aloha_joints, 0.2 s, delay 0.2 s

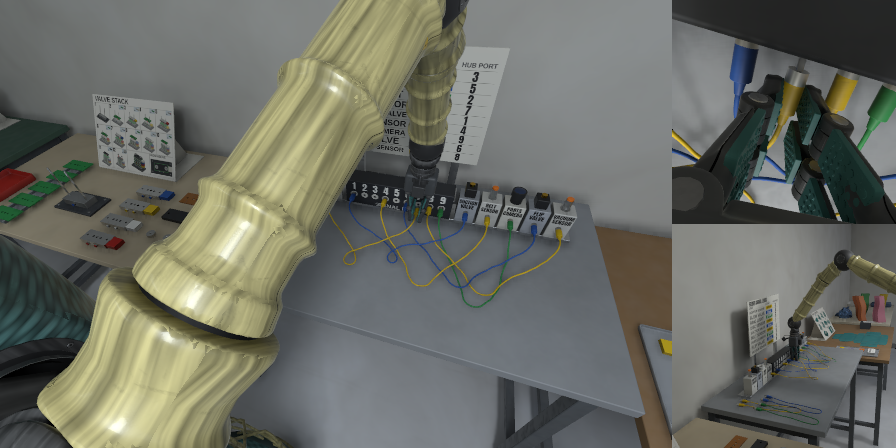R joints 120 12 2 85 -13 -35 0, 834 -331 64, 0 0 -100, 2 -100 0, 13. Torso joints 753. Base. Camera 114 -407 722, 64 30 -70, 37 -93 -7
[2.102, 0.212, 0.032, 1.491, -0.234, -0.615, 0.003, 0.12, 0.753, 0.000, 0.000, 0.000]

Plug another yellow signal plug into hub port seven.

[2.088, 0.211, 0.038, 1.456, -0.230, -0.636, -0.001, 0.00, 0.753, 0.000, 0.000, 0.000]
